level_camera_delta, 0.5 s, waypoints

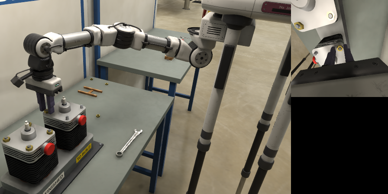R -305 469 726, 0 100 0, -92 0 39, 26. Base. Camera 695, 4 48 88, 100 -8 0

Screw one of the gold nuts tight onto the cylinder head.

R500501501499364500500
